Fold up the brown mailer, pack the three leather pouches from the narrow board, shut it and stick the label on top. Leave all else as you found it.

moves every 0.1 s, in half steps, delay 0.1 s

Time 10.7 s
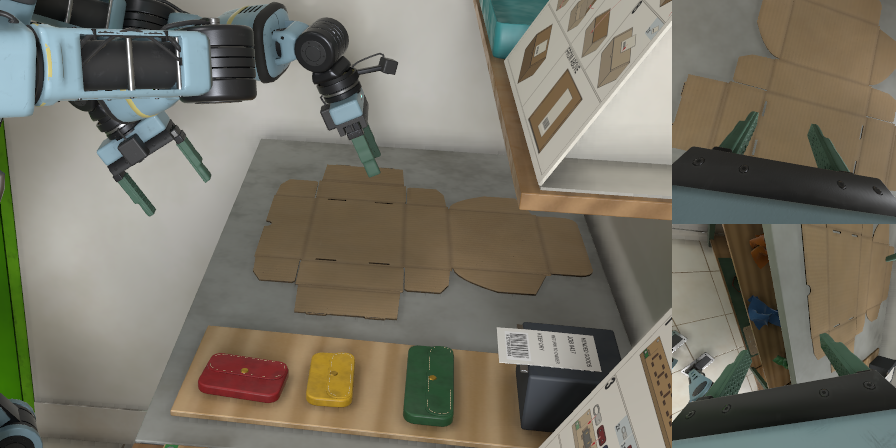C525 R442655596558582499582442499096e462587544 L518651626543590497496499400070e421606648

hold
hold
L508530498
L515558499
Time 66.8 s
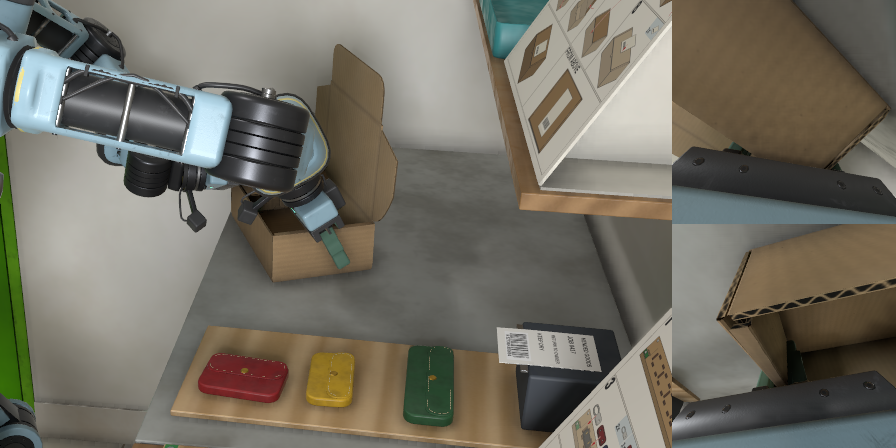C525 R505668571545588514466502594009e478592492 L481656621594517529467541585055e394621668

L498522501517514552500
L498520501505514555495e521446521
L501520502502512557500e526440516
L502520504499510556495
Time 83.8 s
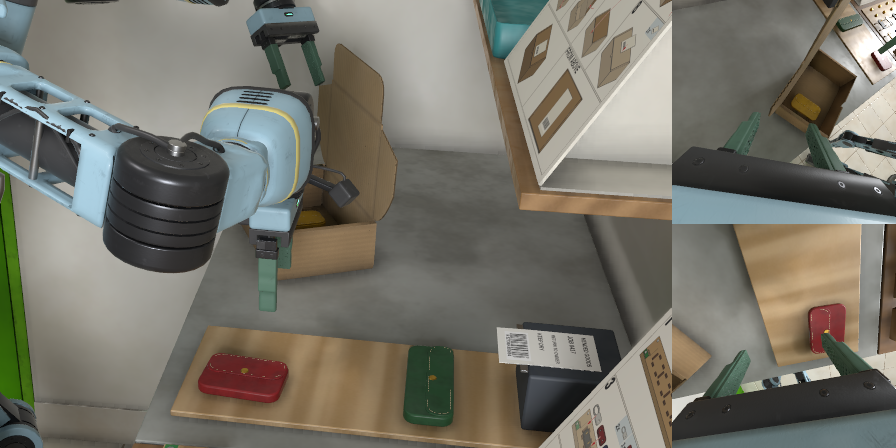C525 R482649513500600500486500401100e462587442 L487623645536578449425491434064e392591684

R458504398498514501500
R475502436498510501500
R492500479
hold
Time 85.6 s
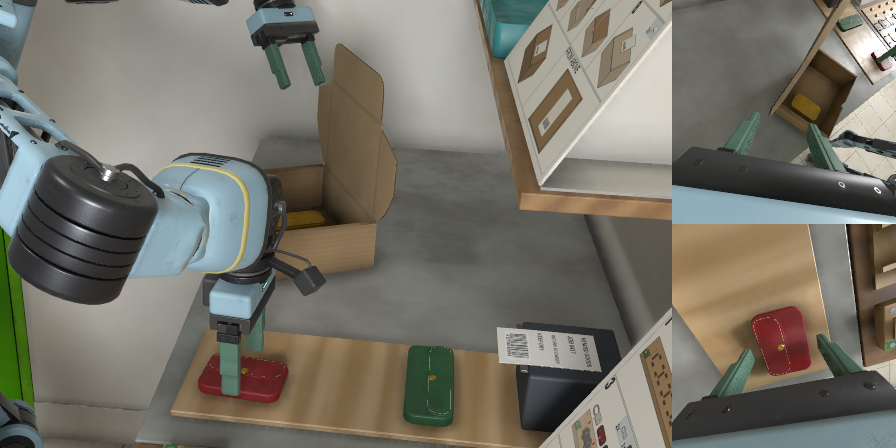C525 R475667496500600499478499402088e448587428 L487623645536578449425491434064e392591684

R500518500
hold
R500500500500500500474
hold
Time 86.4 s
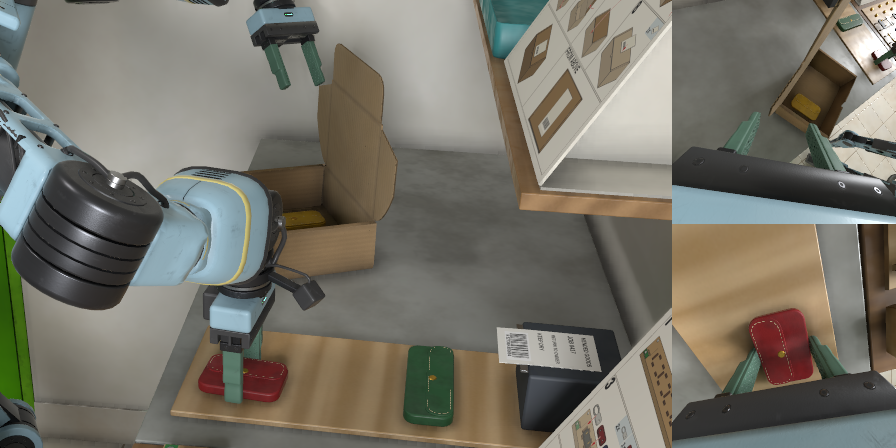C525 R474670496500600499479499402066e448589429 L487623645536578449425491434064e392591684

R501450502
R498404510
R485404541500494500500
R473430576500486500500
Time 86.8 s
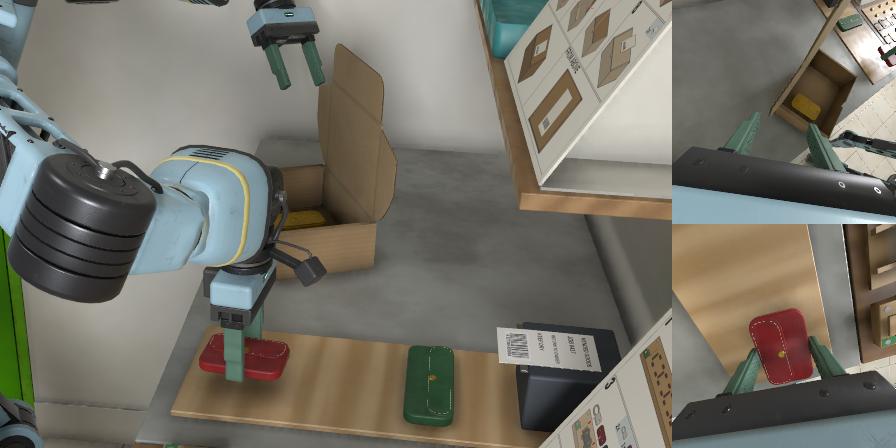C525 R475660497500600500478500402065e447586428 L487623645536578449425491434064e392591684

R467460601500482500500e569512566
R465482609500480500500e578518584
R462490613500480500500e576524599
R465492613501480502500e568526609
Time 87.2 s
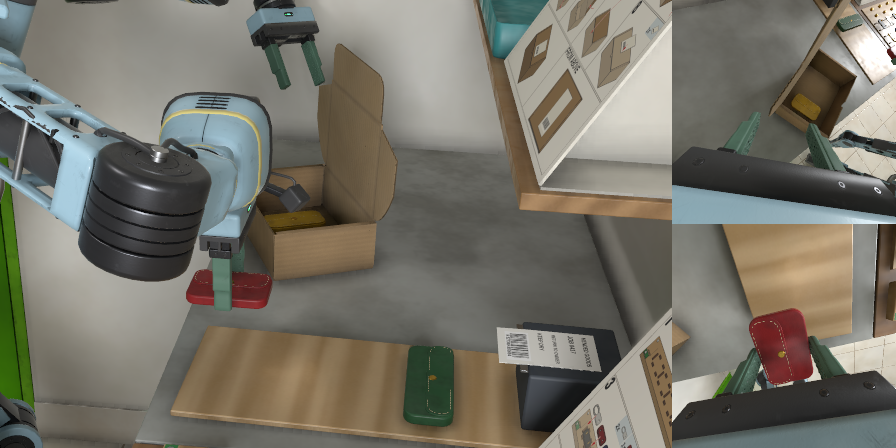C525 R468650517501600499491500400065e460588441 L487623645536578449425491434064e392591684

R481492614501482502500e560520616
R497496615500482500500e550514618
R524496611502482499500
R550496605502480499500
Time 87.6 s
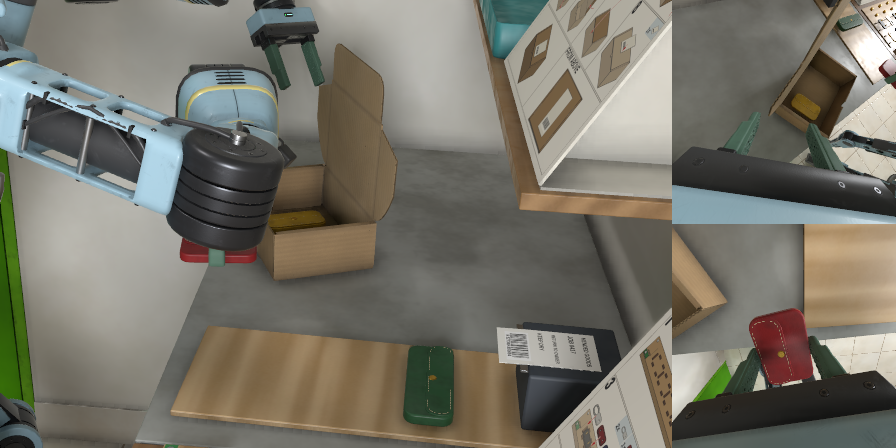C525 R463649542500600499505499400065e474592466 L487624645535578449425491434064e392591684

R563502596500480500500
R571502594500482500500
R574502595502482499500
R576502594502482499500e503490592
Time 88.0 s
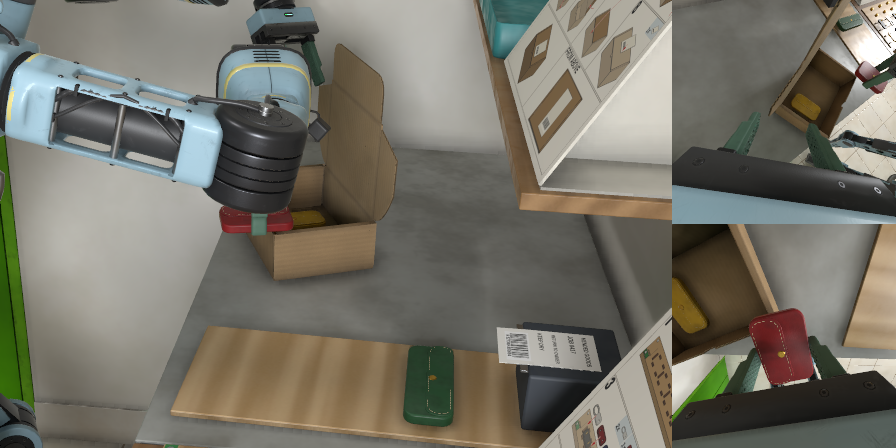C525 R476648564499600499520499402065e478593488 L487623645536578449425491434064e392591684

R576502594502484499500e497486597
R569502586502488499500
R544500552
R517502516501498497500
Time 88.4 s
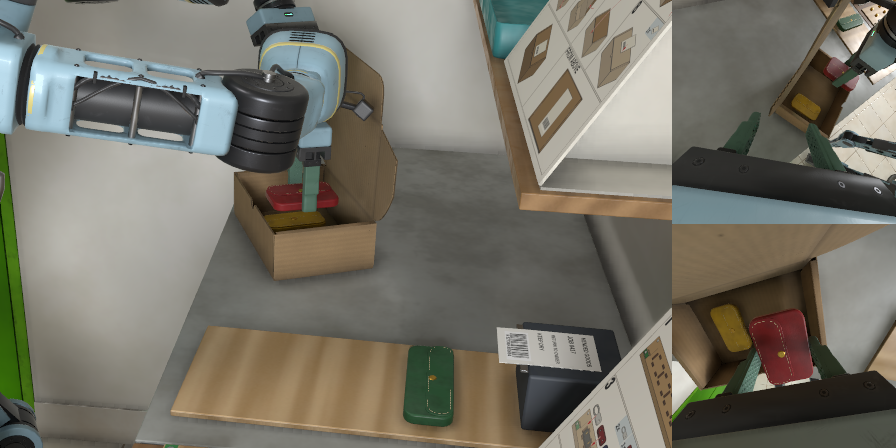C525 R489649582499600499530500405065e477591509 L487623645536578449425491434064e392591684

hold
hold
R501500497
hold
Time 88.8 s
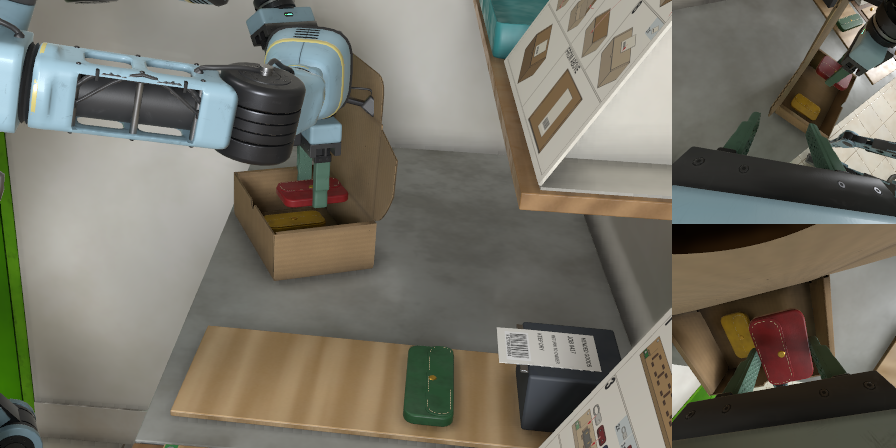C525 R493649586500600500532500405065e477590512 L487623645536578449425491434064e392591684

R499518498
R499550494
R499576494
R500582496
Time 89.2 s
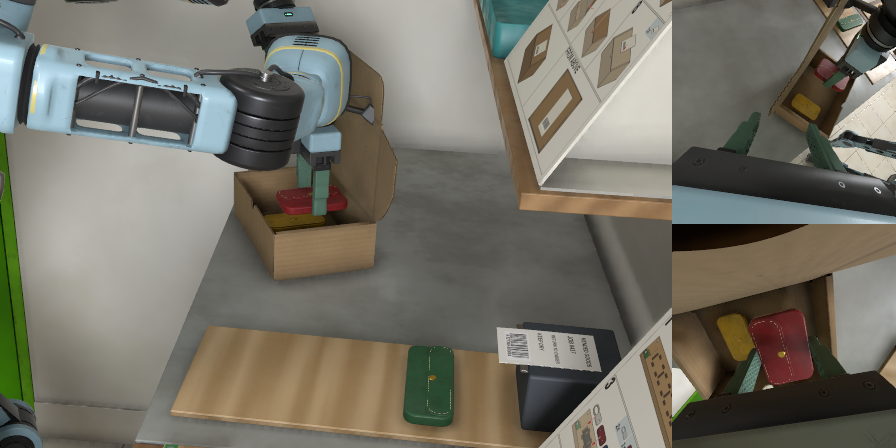C525 R493654586500600500532500405065e476593511 L487623645536578449425491434064e392591684

R499568498
R498544501
R500528500e497506504
R500524500
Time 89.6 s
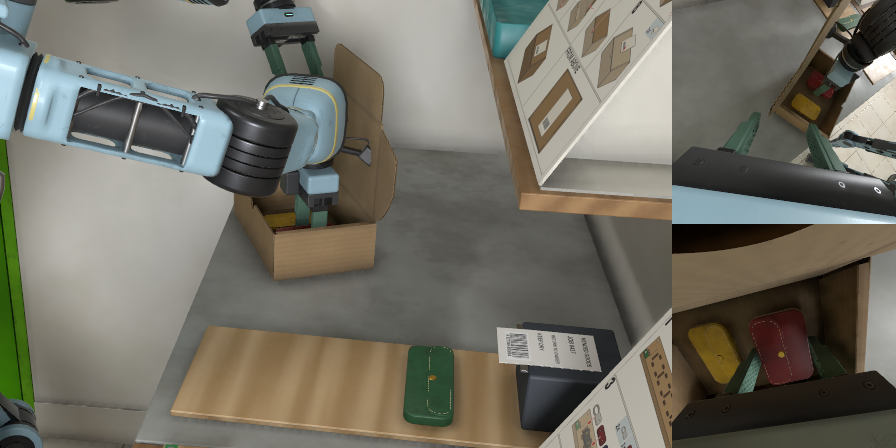C525 R493668585500600499532499405065e474601512 L487623645536578449425491434064e392591684

R500518500500500500519
R500508500
hold
hold
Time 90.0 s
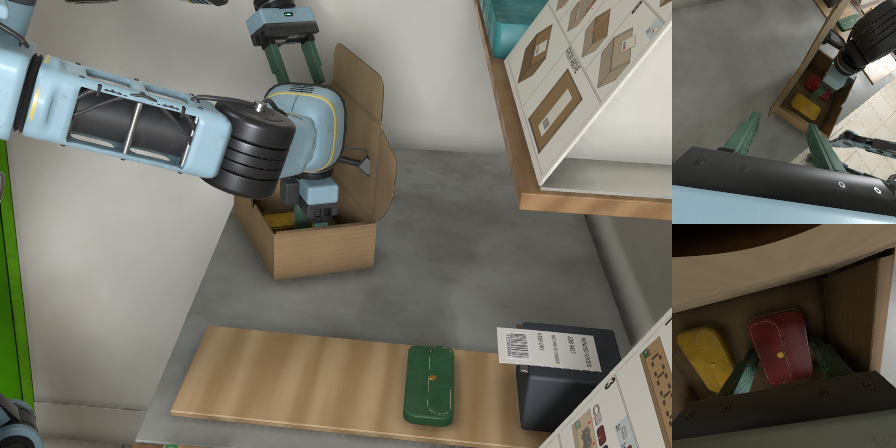C525 R493672585500600500532499405073e473601513 L487623645536578449425491434064e392591684

hold
hold
R498460501
R498416501
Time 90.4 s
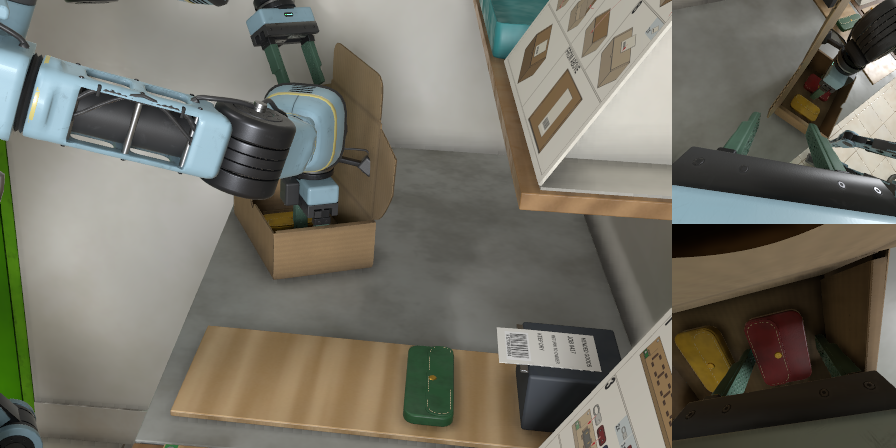C525 R493671585500600500532500405084e473602513 L487624645536578449425491434064e392591684

R503396501
R502408490500498500516
R509440446499482498500e518462446
R521474398496466497500e517474404
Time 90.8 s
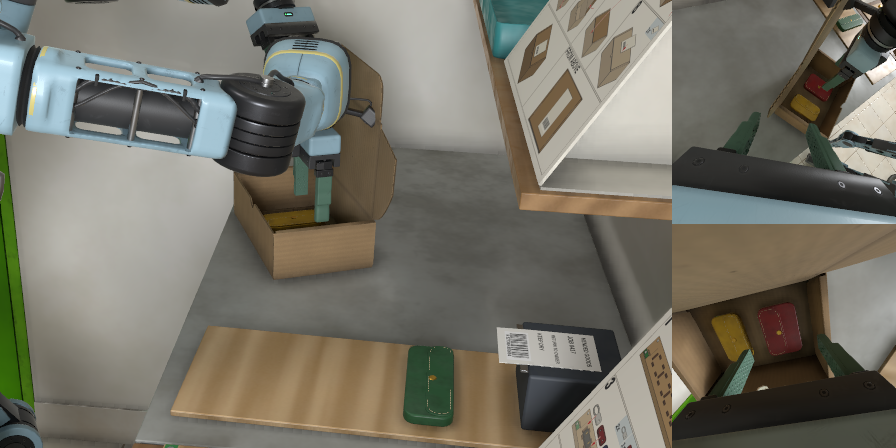C525 R493651584501600500534500406096e476593510 L487623645536578449425491434064e392591684

R527488375496460496500e511484387
R527492375496458496500e502484387
R537492381496458496500
R548496385496458496500
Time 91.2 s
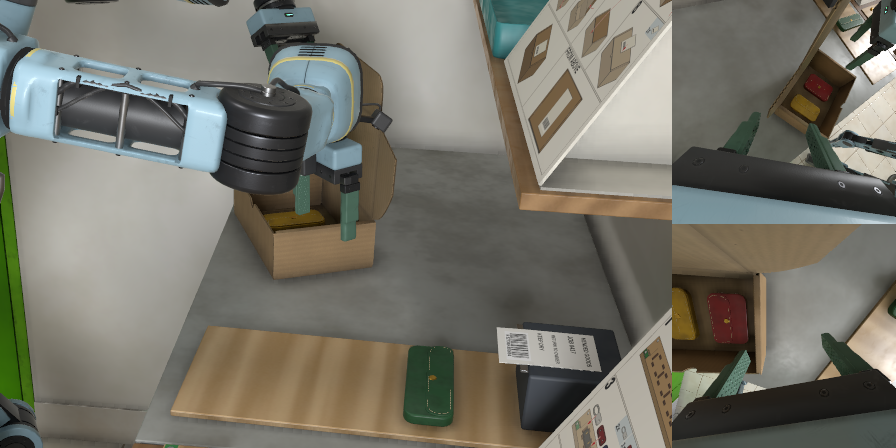C525 R499648557505600498561495421100e479588487 L487623645536578449425491434064e392591684

R555502386496458496500
R561506389496460496500
R565506392495460494500e478486428
R564504390495458494500e476484434
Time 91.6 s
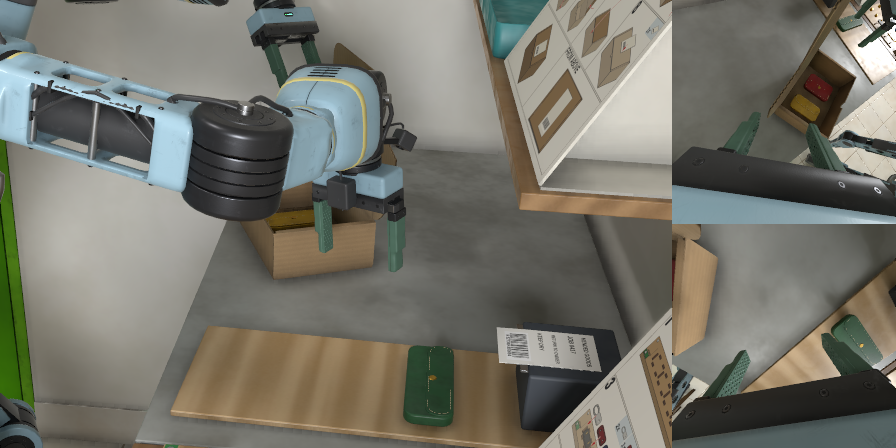C525 R511648532510599497582490443100e475586467 L487623645536578449425491434064e392591684

R564502390495458494500e472488438
R565502392496458496500e471492445
R563506393496458496500e474494453
R558506400496460496500e479496461
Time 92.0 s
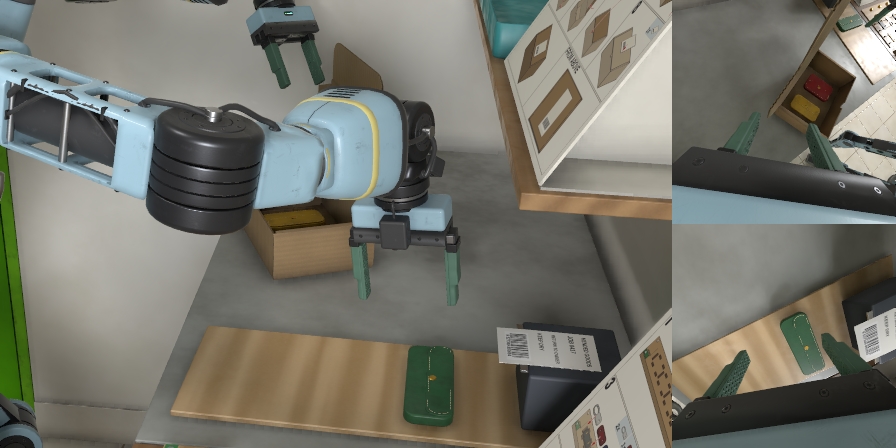C525 R526649508514599498595485472100e469583453 L487623645536578449425491434064e392590684

R537500439497476495500
R513498480498492496500
hold
hold
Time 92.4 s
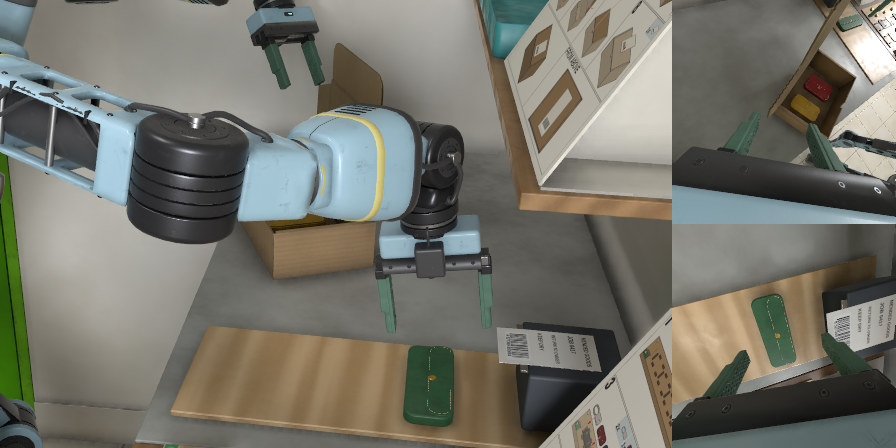C525 R532649497517598498598483487100e466583447 L487623645536578449425491434064e392591684

hold
R500500500
R499514498502500504473
R497542495502500508500
